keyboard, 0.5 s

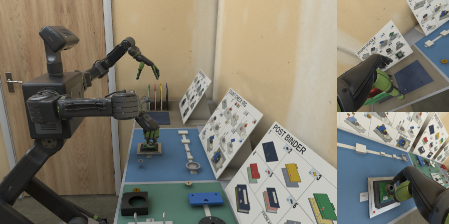R -75 516 1109, 0 100 0, 84 0 -54, 8, tips 15 29 124, 16 60 126, 7 45 63, -10 43 56, -22 41 51. L -122 301 1545, 1 100 0, -100 1 -6, 96, tips 15 12 123, 21 -106 124, 4 -106 125, -13 -107 122, -28 -104 102. Base. Camera 565, 0 32 95, 100 -1 0

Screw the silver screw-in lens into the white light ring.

R> a1 r1 s1 e54 x8 thumb 1 1 -1
